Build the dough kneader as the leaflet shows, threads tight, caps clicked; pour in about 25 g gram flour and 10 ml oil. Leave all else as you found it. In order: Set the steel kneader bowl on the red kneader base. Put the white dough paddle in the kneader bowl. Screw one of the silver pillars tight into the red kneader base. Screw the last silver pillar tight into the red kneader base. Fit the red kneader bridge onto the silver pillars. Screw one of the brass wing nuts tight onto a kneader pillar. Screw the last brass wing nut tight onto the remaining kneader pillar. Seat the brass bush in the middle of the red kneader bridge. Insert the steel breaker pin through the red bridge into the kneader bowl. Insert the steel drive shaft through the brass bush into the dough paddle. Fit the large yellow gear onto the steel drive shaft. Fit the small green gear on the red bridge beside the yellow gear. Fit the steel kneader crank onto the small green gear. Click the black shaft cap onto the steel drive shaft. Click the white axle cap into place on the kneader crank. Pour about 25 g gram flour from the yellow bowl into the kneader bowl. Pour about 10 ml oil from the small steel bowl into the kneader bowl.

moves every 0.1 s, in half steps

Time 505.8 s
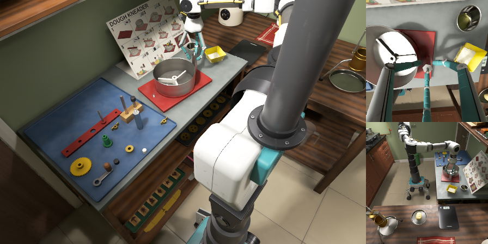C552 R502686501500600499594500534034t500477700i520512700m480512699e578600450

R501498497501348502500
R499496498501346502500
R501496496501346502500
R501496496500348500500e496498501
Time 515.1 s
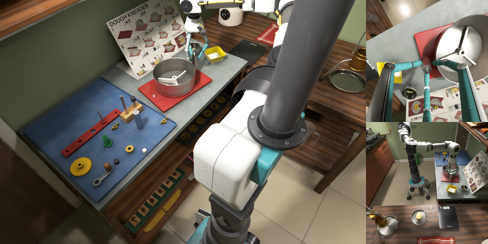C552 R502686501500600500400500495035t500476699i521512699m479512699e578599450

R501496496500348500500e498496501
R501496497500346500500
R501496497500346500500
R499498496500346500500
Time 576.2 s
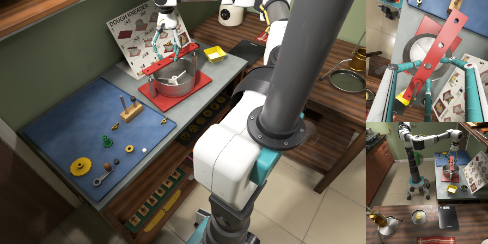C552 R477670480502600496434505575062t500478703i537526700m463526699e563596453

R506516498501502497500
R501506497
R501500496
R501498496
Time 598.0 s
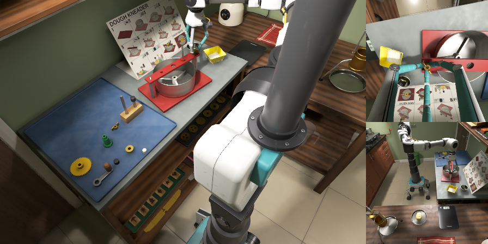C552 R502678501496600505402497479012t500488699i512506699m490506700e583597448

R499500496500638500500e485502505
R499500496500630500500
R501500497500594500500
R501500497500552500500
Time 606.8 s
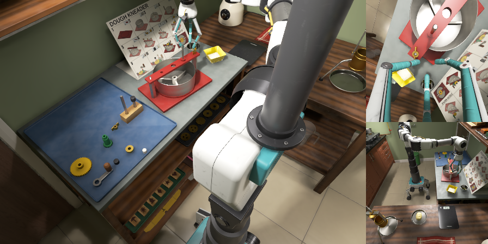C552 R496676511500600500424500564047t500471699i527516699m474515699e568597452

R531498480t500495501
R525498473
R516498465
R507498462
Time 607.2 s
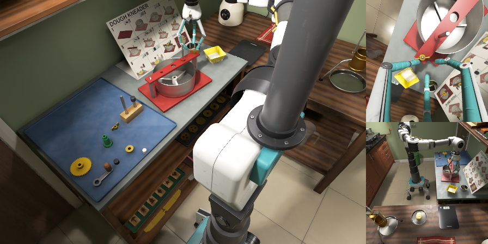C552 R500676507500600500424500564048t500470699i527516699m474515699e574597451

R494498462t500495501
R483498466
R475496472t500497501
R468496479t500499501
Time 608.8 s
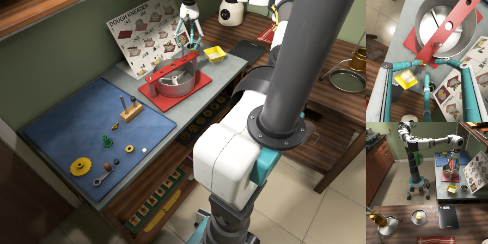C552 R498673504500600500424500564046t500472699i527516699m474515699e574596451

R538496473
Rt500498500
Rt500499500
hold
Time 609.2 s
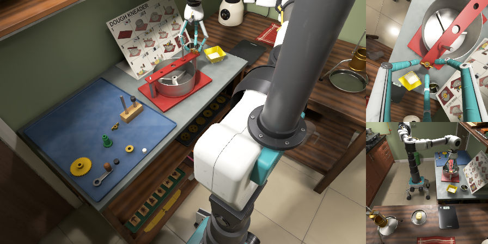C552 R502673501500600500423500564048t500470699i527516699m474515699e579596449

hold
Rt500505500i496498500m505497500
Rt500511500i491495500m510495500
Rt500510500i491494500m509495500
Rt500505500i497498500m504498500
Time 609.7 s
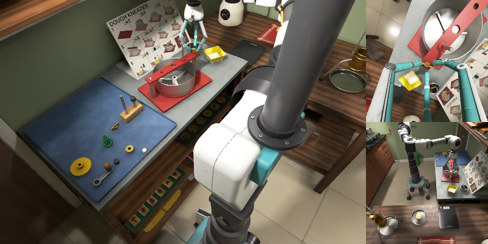C552 R502673501500600500423500564029t500480699i519511699m482511699e579596449

hold
Rt500506498i494497498m507496498
R501498496500494500500t500501500i499499500m501499500
R501500497500486500500t500503499i497498499m504498499
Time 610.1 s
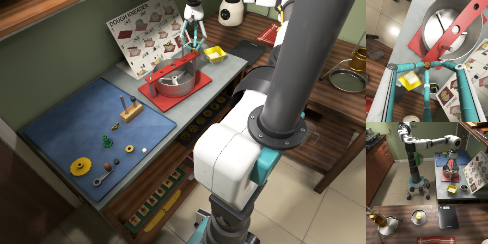C552 R502673501500600499423500563021t500483699i516509698m486508699e579596449

R502500499500468500500t500497501i501500501m497501501
R503500501500446500500t500498501i500500501m498501501
R501500502500434500500
R503506501502436499500
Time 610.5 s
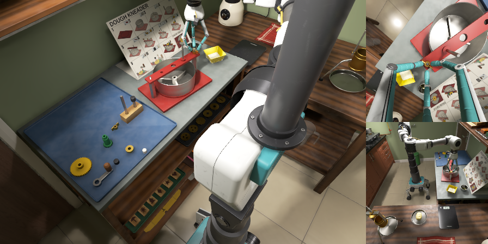C552 R502674502500600499408500538024t500482700i516509699m484509700e579597450

R503512501502454499500e498498501
R502520499500474500500
R504520499500512500500
R503512497500556500500
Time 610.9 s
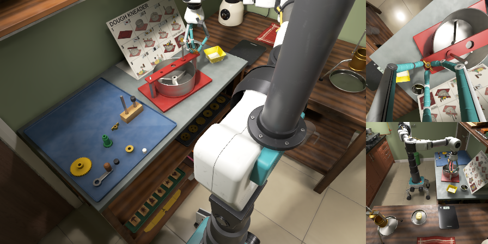C552 R503677502500600499403500525024t500482700i516509699m484509700e579597450

R508504498500596500500
R510498497500616500500
R511496494500622500500
R510498493500624500500
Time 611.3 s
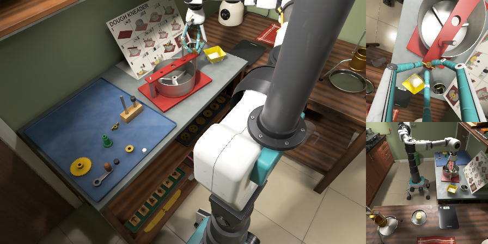C552 R504678502500600499433500574025t500482700i519509700m484509700e580598449

R510498491500624500500i496500500e506496500
R508498491500626500500i495501499
R507496489500624500500i494499499
R505496488499624498500i492499499
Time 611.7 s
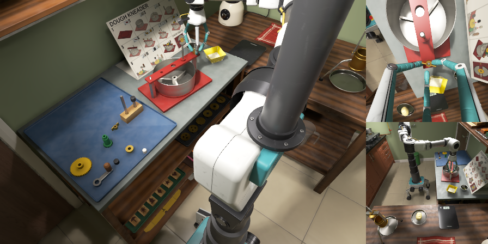C552 R505678501499600499498500600027t500481700i520510700m484509700e582597449

R505496488499624498500i491499498
R503498489499626498500
R503498489502622499500i489500497
R503498489502612499500t500501499i487501497e504498499
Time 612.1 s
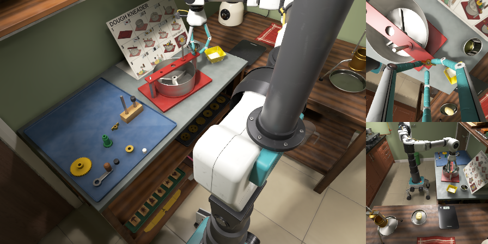C552 R505678499500600499564501577028t500480700i522507701m484509700e582598449

R501498491500598500500t500502499i486502497e500498500
R500496494500582500500i484503496e498498501
R501498496500564500500i482503496
R502496499500542500500i484505496m502499499
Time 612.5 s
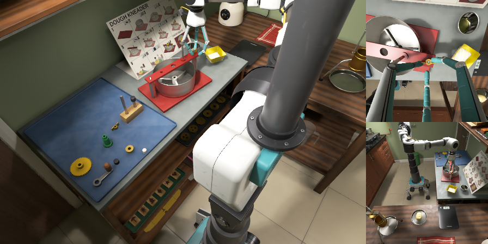C552 R504678498500600500593501538030t500481699i526505700m484509700e583597448

R504496501500526500500t500505498i483502496m507496497
Rt500509497i478499495m512493496
R506496505502486499500t500514496i472496493m515492495
R507496508502444499500t500514495i471495492m511494495
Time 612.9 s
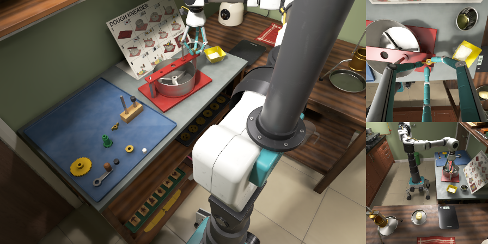C552 R504678497500600499594501533017t500483699i526504700m499501694e583598448

R509496510502428499500t500512496i473496493m505497498
R508496506500444500500t500507498i479498495m497502502
Rt500498502i486501497m493503504
Rt500497502i490501498m491504504
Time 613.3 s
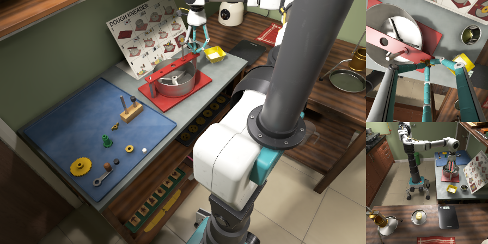C552 R505678499499600500581501559011t500489697i520504700m497502696e583598448

Rt500496501i491502498m493503502
Rt500496501i492503498m495503501
Rt500496501i493503498m496502501
Ri493503499
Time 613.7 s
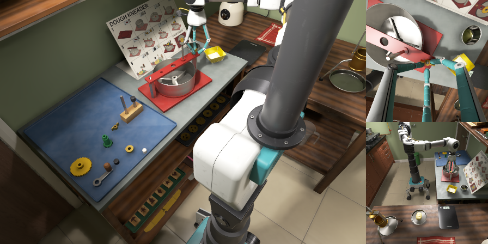C552 R505678499499600500581501559019t500485698i521505700m490506698e583598448

Rt500498501i494502499m498501501
Rt500497501i496504499m496502501
R503494495t500493500i499506499m492505501
Rt500491501i501507500m490506501
R503490497t500493500i501507500m492505500
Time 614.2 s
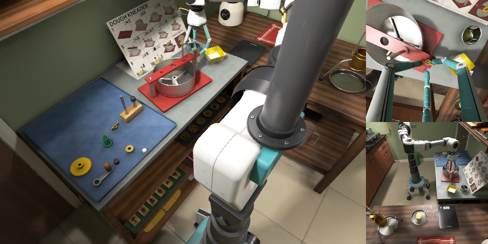C552 R505678499500600500581501559030t500479699i523508699m483510699e583598448

R501480497i499506500m496502500
R501464497500498500500t500499500
R499442496500496500500e500484500
R495422491500492500500i497501499e500480500
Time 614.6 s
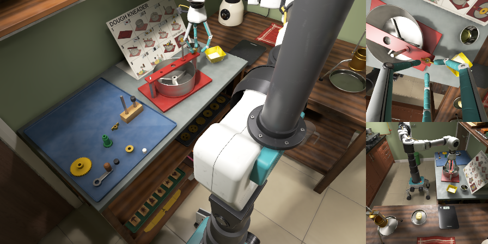C552 R505673499500600499580501560041t500473700i523515700m478513699e583597448

R486410483502482499500i499499500e493476504
R475410472500472500500i500498500
R451430452500464500500
R431454434500460500500
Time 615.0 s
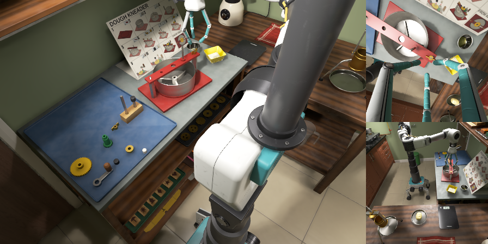C552 R503661497500600500573500568040t500473700i523514699m478513699e582593449

R410478415500456500500
R401490405500454500500
R397496400500454500500
R395498401500454500500
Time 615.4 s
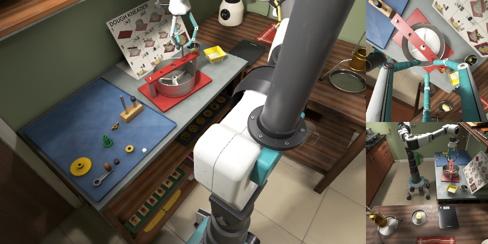C552 R486657482500600500551500586040t500473700i523513699m478513699e573593451

R397498400500454500500
R397498400500454500500
R397496398500454500500
R395496401498454501500
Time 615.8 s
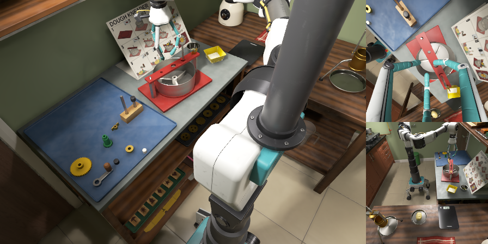C552 R469657466500600500527500596040t500473700i523513699m478513699e560593453

R395496401498454501500
R397498400498454501500
R397498400501454502500
R397498400501454502500
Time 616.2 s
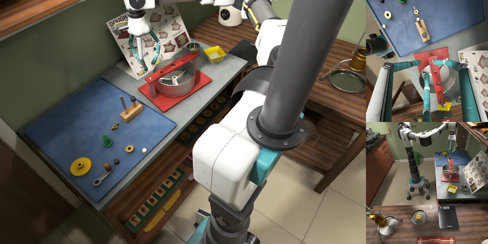C552 R452657449500600500500500600040t500473700i523513699m478513699e542593453

R397496400501454502500
R397496400500454500500
R397500400500454500500
R398506402500452500500e395470466
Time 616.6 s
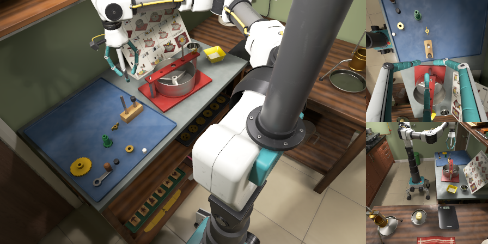C552 R436657435500600500477500597040t500473700i523513699m478513699e524594449

R403526407501448502500e402480462
R412548414501444502500e415496462
R432584431499442503500e429536468
R451610450499444503500
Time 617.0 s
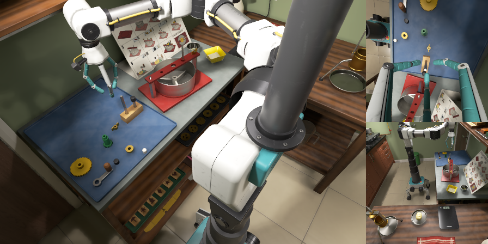C552 R419664419500600500445500584040t500473700i523513699m478513699e507593443

R471628469501448502500
R484634482501452502500
R492630488501458502500
R495622491500464500500e489560487
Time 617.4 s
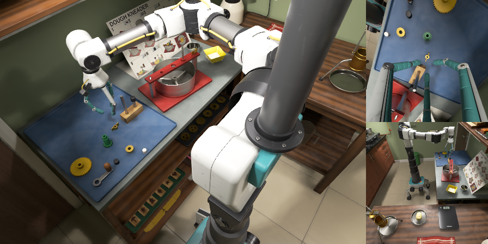C552 R415683416500600500426500567040t500473700i523513699m478513699e503604440

R498596494501476502500e493544490
R499568496501486502500
R501536497
R501516497
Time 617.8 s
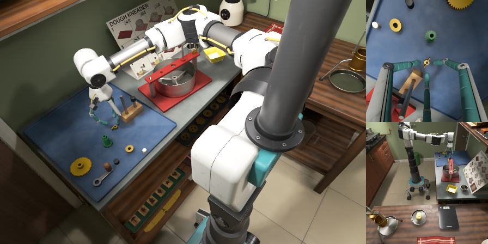C552 R414699415500600500417500556040t500473700i523513699m478513699e502610438

hold
hold
hold
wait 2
R501508496
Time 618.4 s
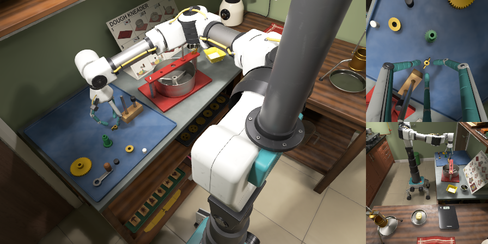C552 R414700415499600500417500556040t500473700i523513699m478513699e502611438

R501518496
R501534496500502500500
R501542496
R501540497
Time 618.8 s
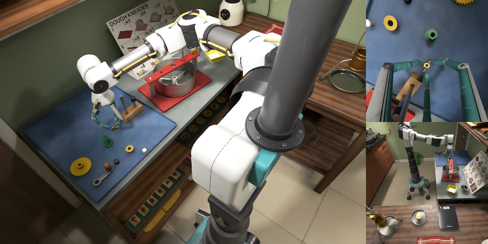C552 R414706415500600499417500556040t500473700i523513699m478513699e502614438

R501532497
hold
hold
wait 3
Rt500506500i495497500m504498500
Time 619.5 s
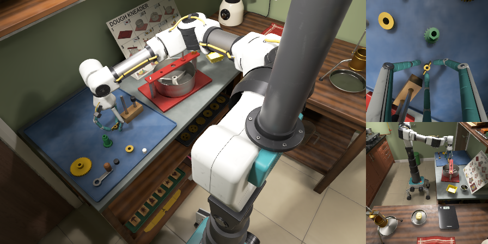C552 R414710415499600499417500556040t500473700i523513699m478513699e502616437

Rt500511500i490494500m509495500
Rt500512500i490494500m510494500
Rt500511500i490494500m510494500
Rt500504499i496497499m504498499
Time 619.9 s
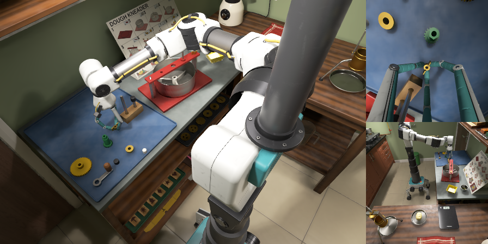C552 R414709415499600499417500556016t500486700i512507700m487508700e502616437

Rt500507497i491494496m509495496
Rt500512495i485491493m515490493
Rt500513495i485491493m515490493
Rt500510496i489493495m512491495
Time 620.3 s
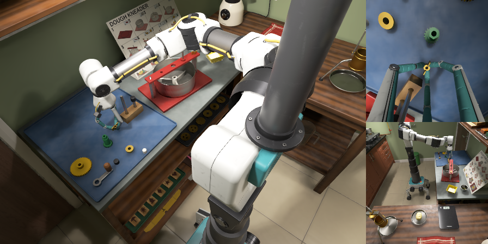C552 R414710415499600499417500556012t500487699i510506699m489507699e502616437

Rt500508497i492495496m509493496
R501490496m509492496
R501478497500498500500i491495497
R510458497502484499500
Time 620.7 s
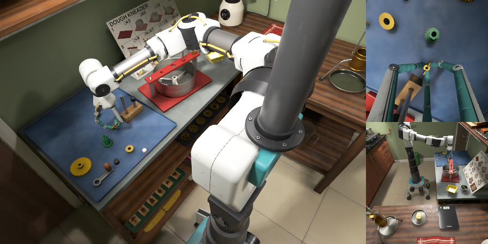C552 R415709415499600499417500556013t500487699i510506698m489507699e502616437

R522440495502460499500
R536428495500432500500e529454526
R549426495499408498500e541448531
R555426495499394498500e543450530
